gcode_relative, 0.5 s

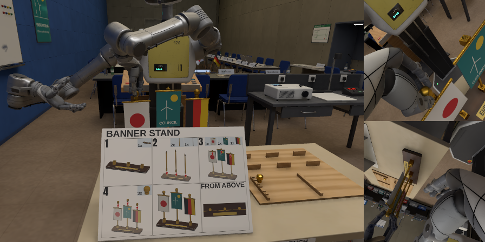R 407 -428 292, 23 91 33, -10 36 -93, 104, tips 9 -10 133, 25 112 135, 7 113 135, -11 113 131. L 496 -174 315, -1 -1 -100, 96 -29 -1, 16, tips 16 -35 134, 25 -66 135, 6 -69 135, -11 -62 131. Base. Camera 1476 -156 509, -94 16 -31, 16 99 2

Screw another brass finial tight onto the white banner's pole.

T1 G91 G1 X0.0 Y0.4 Z0.1
T2 G91 G1 X-0.5 Y0.3 Z0.2 A-0.4 B0.0 C-7.0 S18.4
T2 M100 (thumb) -1.0 20.1 6.1
T2 M100 (index) 1.8 -11.7 3.8
T2 M100 (middle) 0.1 -8.6 2.9
T2 M100 (ring) 0.0 -2.1 0.0
